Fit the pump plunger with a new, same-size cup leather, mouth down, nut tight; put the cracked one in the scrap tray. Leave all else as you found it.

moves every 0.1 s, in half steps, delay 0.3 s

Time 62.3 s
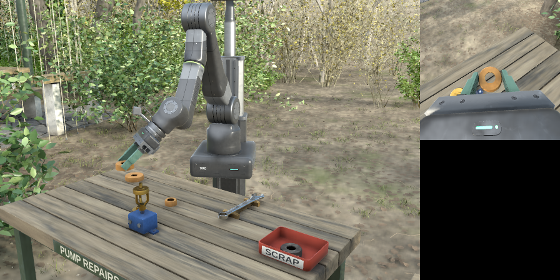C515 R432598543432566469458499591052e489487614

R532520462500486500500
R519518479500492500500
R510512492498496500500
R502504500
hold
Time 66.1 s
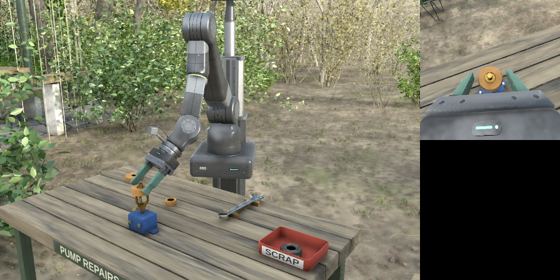C515 R444609529439566457442500582075e489495603

R495440522508514500500
R489450531512520497461
R486468537518524491500
R484486547521526487500
R482504555523528479500
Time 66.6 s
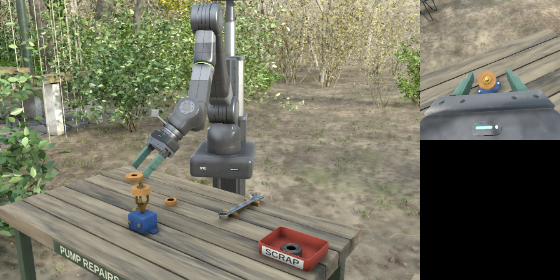C515 R443596534436569466450496587075e496487612

R483524561525530471500
R485548563524528461500
R487566565520522451500
R489586561512516445500
R490600554503512444500
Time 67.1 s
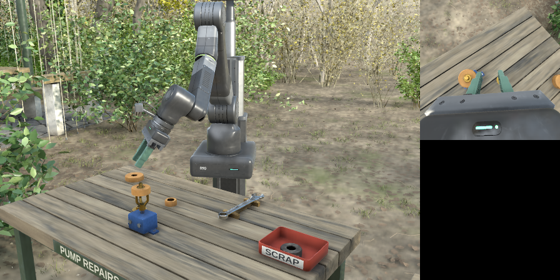C515 R439599548450587498470485594036e495488612

R494604542496508452500
R495596530492504464500
R499580520493502478500
R501562512495502486500
R502542508
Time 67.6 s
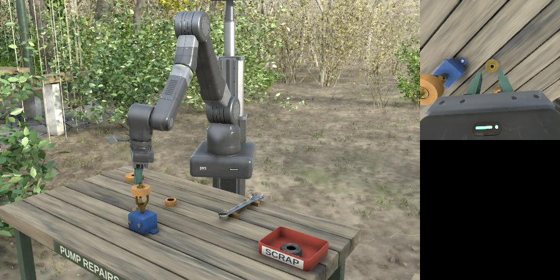C515 R436625561493600503474496597036e479496605

R500524504498500498500
R502510504
hold
hold
hold
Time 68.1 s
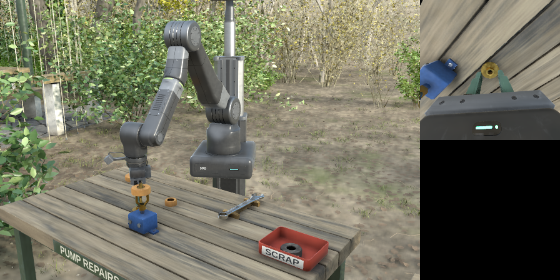C515 R436636562500600500475500597036e474502601

hold
R502500500
R502504500
R500510502
R500514502500502498500
R502514502
R502514502
R502510502
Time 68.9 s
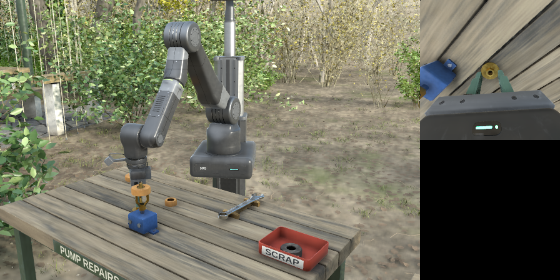C515 R436638562500600500475500597036e473503600

R502506502
hold
hold
hold
hold
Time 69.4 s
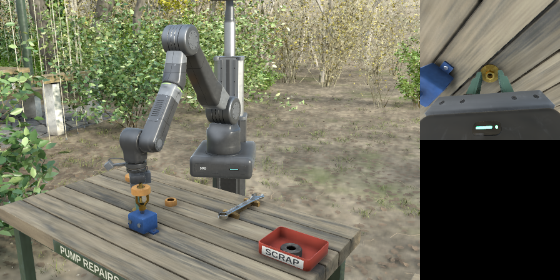C515 R436641562501600500476500597036e473505598

hold
R502500500500502500464
hold
hold
R500498502
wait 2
R502496502
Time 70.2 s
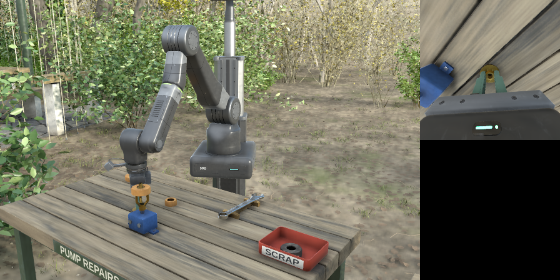C515 R436641562501600500477500597019e473505598

R502492502
R502484502
R502474500
R504454496
R505426488500498500500
R509402476
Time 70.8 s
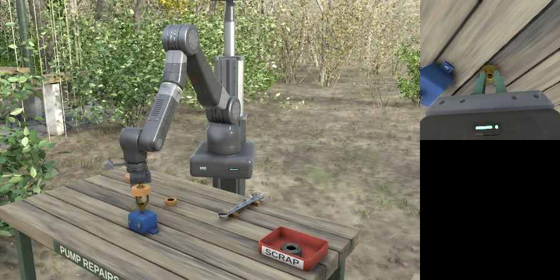C515 R436639562501600500477500597018e473503600

R512388461500496500500
R518386445500494502500
R521392431500494500500
R524408419500494500500
R526428413500494500500
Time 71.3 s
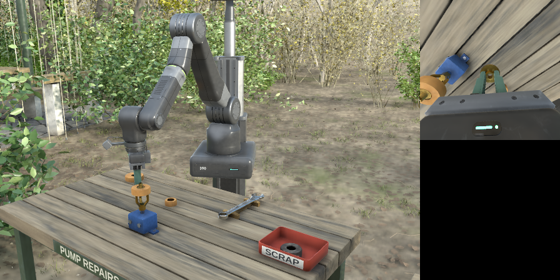C515 R438616555500600500474500597018e482493608

R524464421498494500500
R519504439498494500500
R512528461
R505528482
R502516496
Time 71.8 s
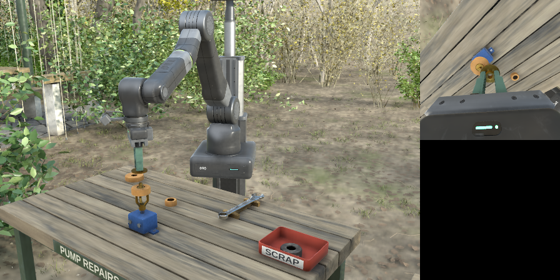C515 R444598534500600500469500595018e486496603

hold
R502500502
hold
hold
hold
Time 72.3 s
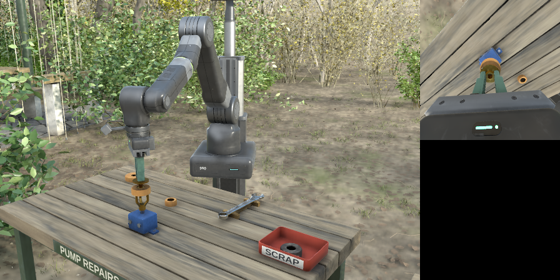C515 R445603530500600500468500595018e486499600

R500498502
R500500502
R500502502
R500506502
R500508502
R500508502
R500506502
R500504502500504500500
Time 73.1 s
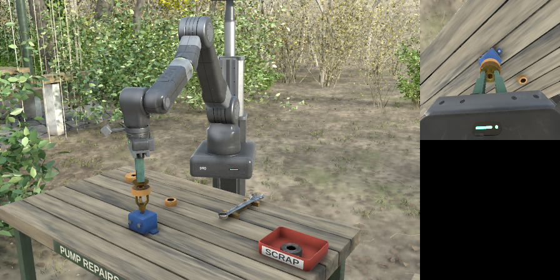C515 R445605530500600500468500595018e486499599

R502500502500528500500
R500500502500556500500
R500500502500584500500
R502500502500602500500
R502500502500610500500
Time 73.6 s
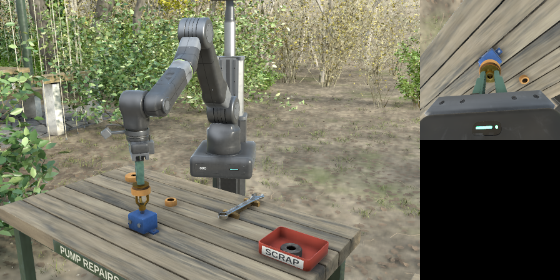C515 R445606530500600500482500598019e485500599

R502500502500612500500
R502500502500614500500
R502500502500614500500
R502500502500612500500
R502500500500612500500
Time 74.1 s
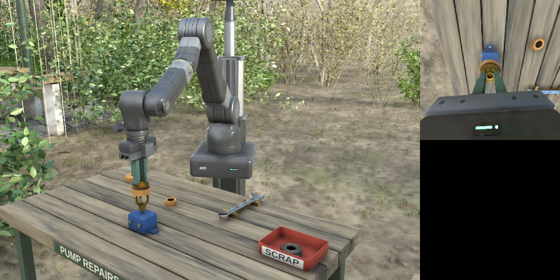C515 R445606530500600500571500571018e485500599

R502500500500612500500
R502500500500612500500
R502500500498614500500
R502500500498614500500
R502500500500612500500
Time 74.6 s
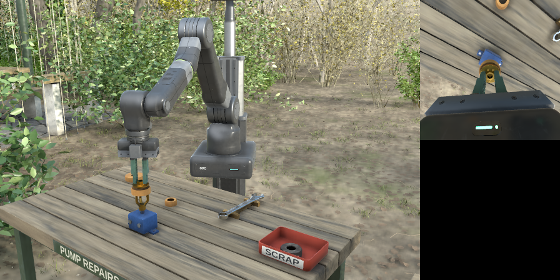C515 R445606530500600500596500473018e486500599

R502500500500612500500
R500500500498612500500
R500500500498612500500
R500500500498612500500
R500500500498614500500
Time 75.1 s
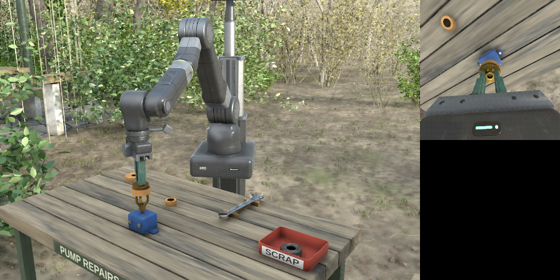C515 R445606530500600500524500403018e486500599

R500498500498614500500
R500498500498612500500
R500498500498612500500
R500498500500610500500
R500498500500594500500
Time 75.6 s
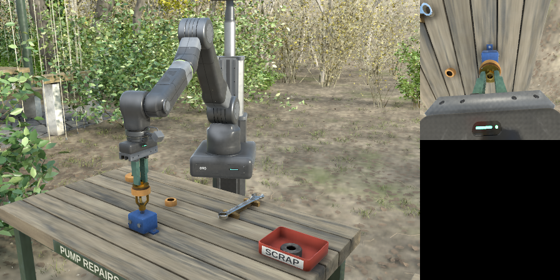C515 R445606530500600500427500431018e485500599

R500498500498572500500
R500498502498542502500
hold
R500498502500502500500
hold
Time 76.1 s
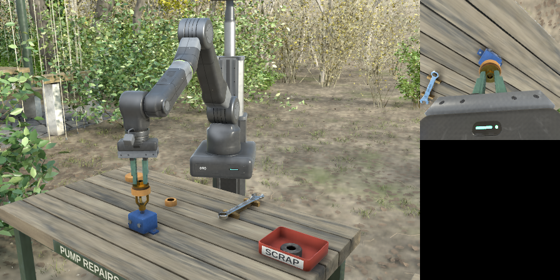C515 R445607530500600500400500508018e485500599

hold
R500500500500500500511
hold
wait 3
R502498504
R502498504500494500500
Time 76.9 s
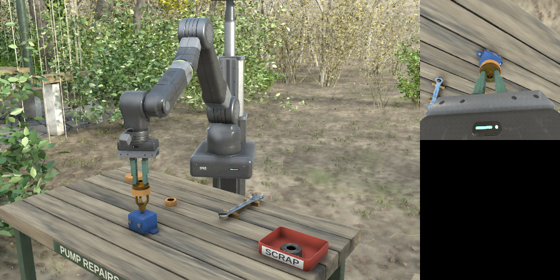C515 R445607530500600500401500511029e485500598

R502498502500470500500
R502498502500444500500
R502498502500416500500
R502498502500396500500
R502498502500388500500
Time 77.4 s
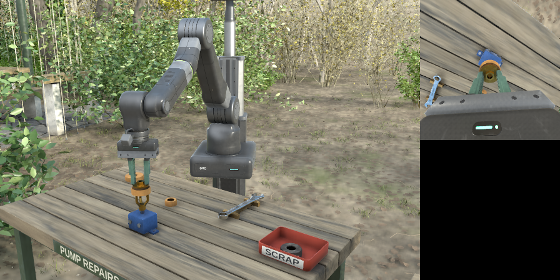C515 R445607530500600500400500496029e485500598

R502498502500386500500
R502498502500384500500
R500498502500384500500
R500498502500386500500
R500498504500386500500
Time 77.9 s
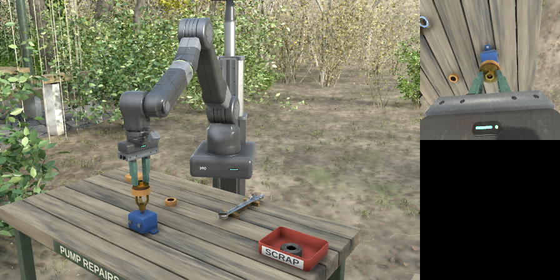C515 R445607530500600500449500414029e485500598

R502498504500386500500
R502498502500386500500
R500498502500386500500
R500498502500386500500
R500498502500386500500
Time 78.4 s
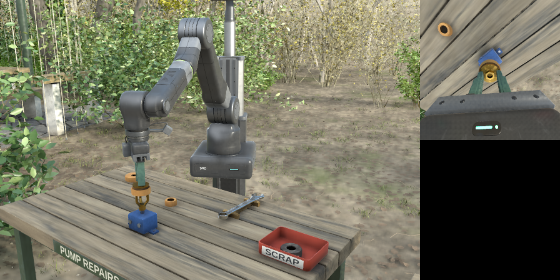C515 R445606530500600500551500414029e485500599

R502498502500386500500
R502500502500386500500
R500500502500386500500
R500498502500386500500
R500498500500386500500
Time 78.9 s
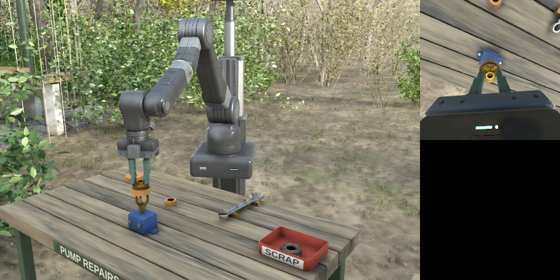C515 R445606530500600500600500504029e485500599

R502498500498386502500
R502498502498386502500
R502498502500386500500
R500498502500388500500
R500498502500404500500
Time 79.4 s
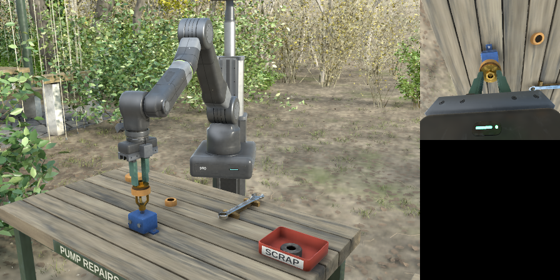C515 R445607530500600500545501589029e486500599

R502498502500426500471
R502500502500458500500
hold
R500498502
hold
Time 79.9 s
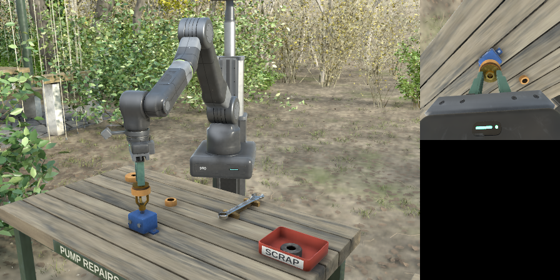C515 R445607530500600500462500592029e485500599

hold
R500498500500506500500
R500498500500528500500
R500498500500558500500
R500498500500586500500
R500498500500606500500
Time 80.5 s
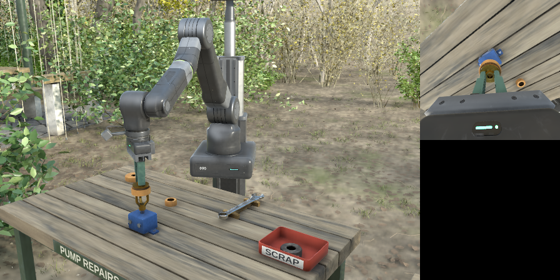C515 R445607530500600500463500593018e485500598

R500498500500614500500
R500498500500616500500
R500498500500616502500
R500498500500616500500
R500498500498616500500
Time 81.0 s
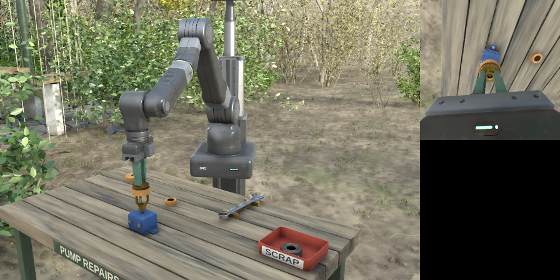C515 R445607530500600500548500588018e485500598

R500498500498616500500
R500498500500616500500
R500498500500616500500
R500498500498616500500
R500498500498616500500
